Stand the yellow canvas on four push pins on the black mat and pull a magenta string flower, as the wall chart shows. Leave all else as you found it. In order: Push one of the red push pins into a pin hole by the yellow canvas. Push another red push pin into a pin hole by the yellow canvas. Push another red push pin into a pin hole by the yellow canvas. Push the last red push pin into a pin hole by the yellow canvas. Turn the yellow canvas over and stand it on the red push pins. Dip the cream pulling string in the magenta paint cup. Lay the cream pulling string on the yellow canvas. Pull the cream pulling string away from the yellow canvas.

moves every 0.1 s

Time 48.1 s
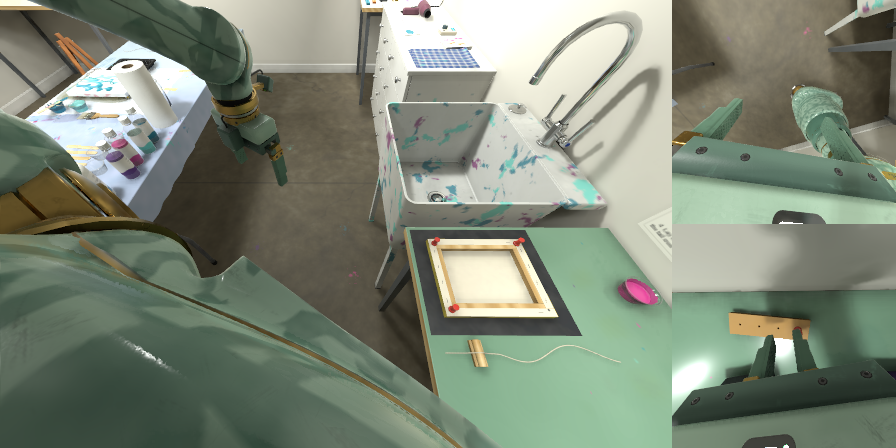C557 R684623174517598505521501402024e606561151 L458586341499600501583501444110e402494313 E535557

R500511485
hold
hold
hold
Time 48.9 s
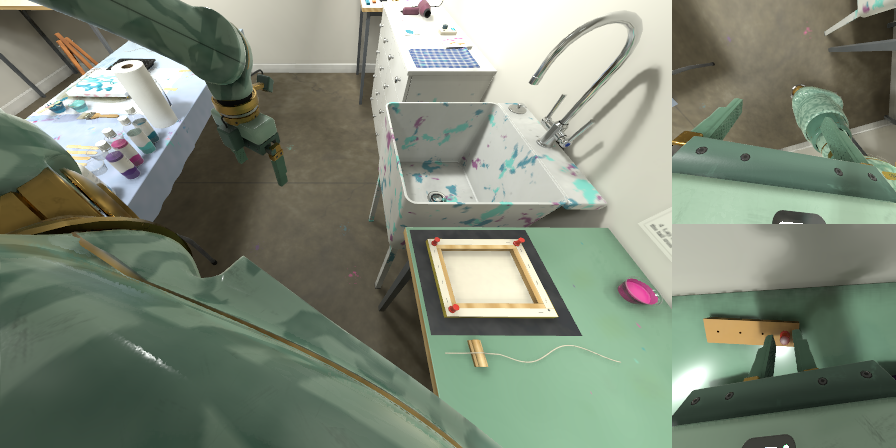C557 R684631170516599503517500402024e606564152 L458586341499600501583501444110e402494313 E535557

R499514500
R500512500
R500507499
R500502500
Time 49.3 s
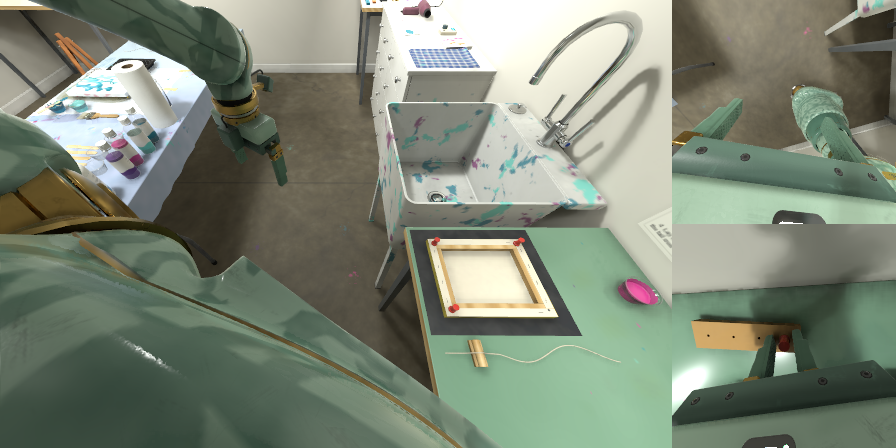C557 R684636170516599503517500402024e606566153 L458586341499600501583501444110e402494313 E535557

hold
R500500500500500500475
hold
hold
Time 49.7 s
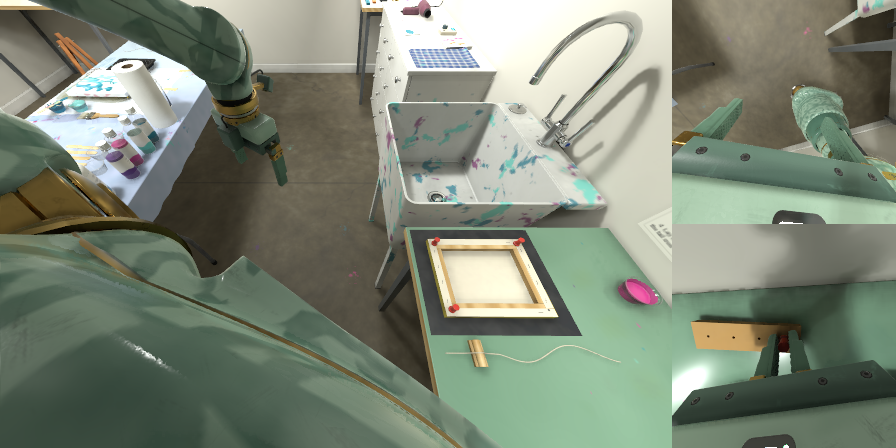C557 R684636170516599503517500402015e606566153 L458586341499600501583501444110e402494313 E535557

hold
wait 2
R500492500
R499484500
R499472502
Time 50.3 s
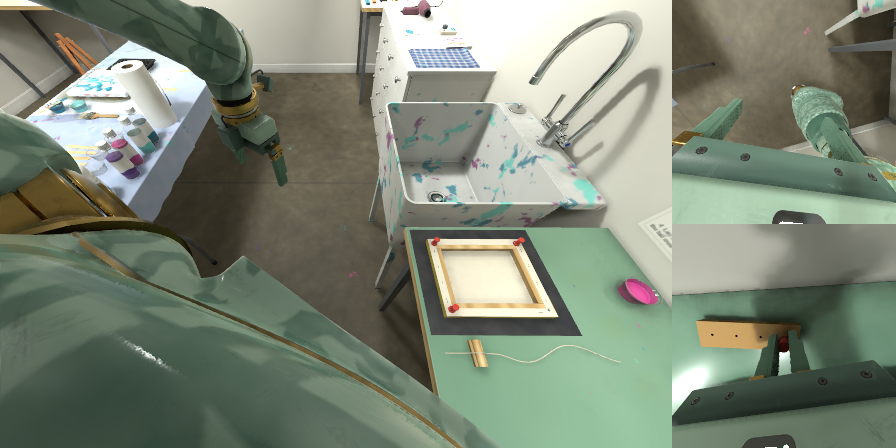C557 R684634170517599503517500402014e606564152 L458586341499600501583501444110e402494313 E535557

R499466507500498500500
R497468523500493500500
R495477540500488500500
R494487551500486500500
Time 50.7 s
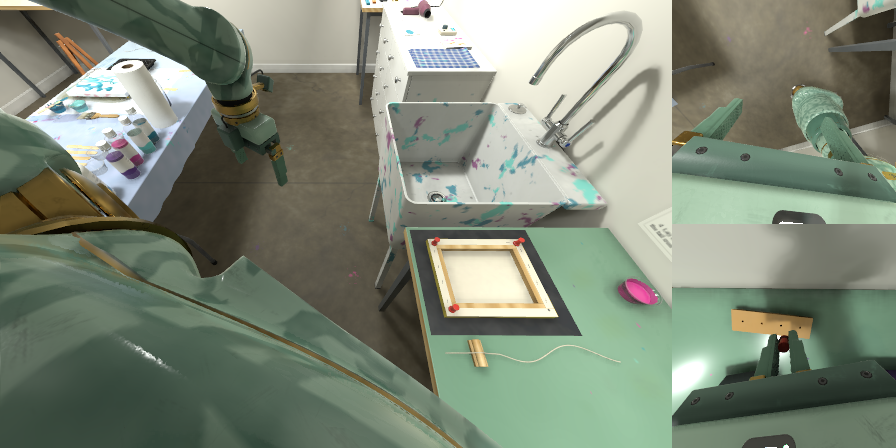C557 R683621179517598504527499404014e607560150 L458586341499600501583501444110e402494313 E535557

R494494555500487500500
R494498556501487500500
R494499556501487500500e519483519
R493499553501487500500e517490521
